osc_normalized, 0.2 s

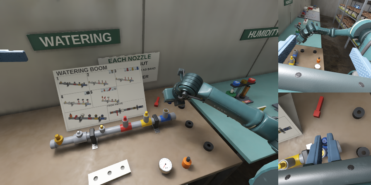R 526 -298 146, 58 -8 -81, -13 -99 1, 11. L 362 141 449, -8 -99 -7, -100 8 0, 110. Base. Camera 113 -24 549, 77 -22 -60, -28 -96 0

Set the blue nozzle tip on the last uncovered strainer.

[-0.181, 0.096, -0.004, 0.014, 0.005, 0.030, 0.83, 0.000, 0.000, 0.000, 0.000, 0.000, 0.000, -1.00, 0.000, 0.000, 0.000]
